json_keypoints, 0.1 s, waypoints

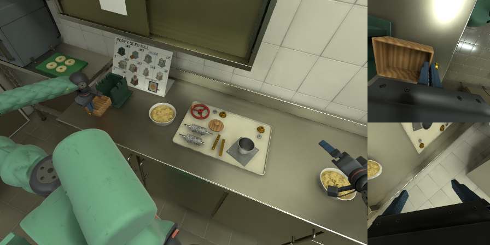R 604 -491 415, 80 34 -50, -6 87 49, 110. L 461 623 103, -1 1 -100, -99 -15 0, 4. Base. Camera 35 -197 999, 55 28 -79, 51 -86 5
{"right": {"points": [508.6, -531.4, 474.7, 608.4, -547.4, 382.9, 600.2, -434.3, 446.4]}, "left": {"points": [461.3, 621.8, 223.3, 448.6, 621.0, 103.3, 472.5, 624.6, 103.2]}, "base": [0.0, 0.0, 0.000]}

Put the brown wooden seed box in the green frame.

{"right": {"points": [508.0, -532.6, 475.2, 607.3, -548.2, 382.9, 599.3, -435.2, 446.9]}, "left": {"points": [468.3, 626.8, 196.8, 457.4, 626.4, 76.8, 477.2, 629.4, 76.7]}, "base": [0.4, -0.2, -0.001]}
